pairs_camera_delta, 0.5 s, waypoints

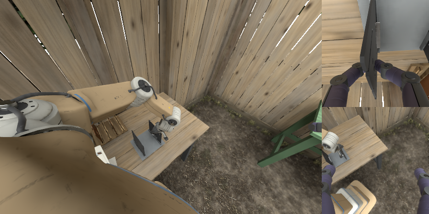R 341 36 183, -9 2 100, 100 2 9, 126, tips 0 -74 146, 0 74 147. L -43 162 764, -31 31 90, -80 44 -42, 0, tips 0 4 145, 0 -9 146. Base. Head 36 46. Camera 771, 0 -69 -72

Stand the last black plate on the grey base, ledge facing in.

R: position x=+0 y=+0 z=+0 | L: position x=+0 y=-6 z=-6 grip=+4 thumb thumb_x=+0 thumb_y=+5 thumb_z=+0 index index_x=+0 index_y=-5 index_z=+0 | base forward=+0 left=+0 turn_left=+0.0
